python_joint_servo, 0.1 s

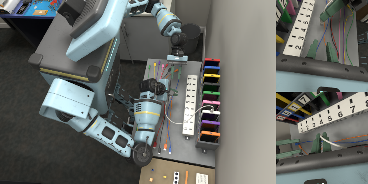R joints 63 21 -84 121 15 -84 100, 388 26 106, 58 29 -76, 0 -93 -36, 6. L joints 62 58 -73 113 101 -45 -54, 380 131 107, 1 -76 -65, -100 0 0, 26. Torso joints 492. Base. Camera 425 -454 1025, -23 44 -87, 97 20 -16
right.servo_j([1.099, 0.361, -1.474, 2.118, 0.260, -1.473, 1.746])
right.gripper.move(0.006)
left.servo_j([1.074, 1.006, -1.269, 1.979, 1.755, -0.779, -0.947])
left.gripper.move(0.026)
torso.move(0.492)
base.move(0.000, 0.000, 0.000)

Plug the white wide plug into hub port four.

right.servo_j([1.153, 0.257, -1.501, 2.036, 0.306, -1.606, 1.699])
right.gripper.move(0.000)
left.servo_j([1.135, 1.082, -1.297, 2.010, 1.675, -0.886, -0.885])
